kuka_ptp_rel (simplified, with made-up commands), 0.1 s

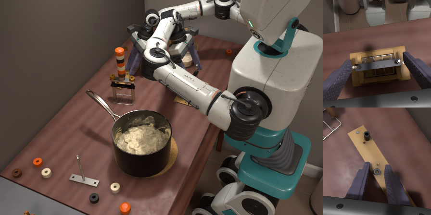R joints 93 18 -104 56 -69 56 -25, 657 -54 30, 23 38 -90, 85 -53 0, 32. L joints 98 -4 -95 68 -55 92 -101, 357 -94 98, -43 -6 -90, -14 99 0, 110. Torso joints 325. Base. Camera -90 881 941, 38 -61 -69, -85 -53 0

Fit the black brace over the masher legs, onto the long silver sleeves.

R: GRIP(0.0)
L: GRIP(109.8)
